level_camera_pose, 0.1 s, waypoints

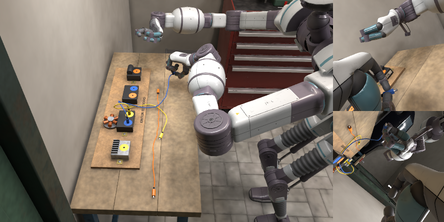R -119 738 1310, -70 -25 -67, 70 -1 -72, 11, tips 24 36 133, 26 81 135, 9 54 93. L 39 884 1206, -30 94 14, 77 33 -54, 0, tips 25 -43 133, 28 -68 136, 9 -56 79. Base. Camera 972, 1 68 73, 100 -1 0
R470685577430475433570499428011t500500500i500500500m500500500 L510721552470594514577533446000t500500500i500500500m500500500 B500500500

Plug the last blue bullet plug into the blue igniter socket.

R470684577i499501500 L503718548455589509563539433001t500495498i501505497 B501499500
